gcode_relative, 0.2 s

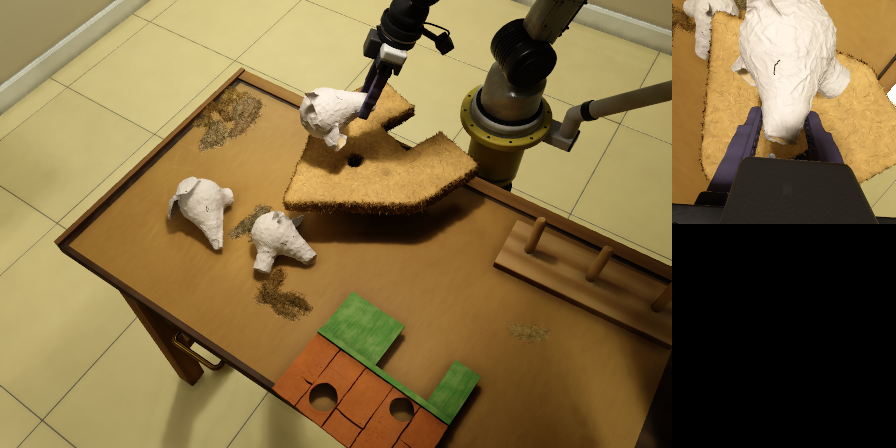R 215 -192 220, 28 -24 -93, -84 -53 -11, 38. Camera 872 216 983, -45 -33 -83, -56 83 -3

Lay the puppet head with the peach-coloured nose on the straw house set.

G91 G1 X-13.6 Y14.1 Z-5.9 A-2.2 B1.8 C7.5 S0.7
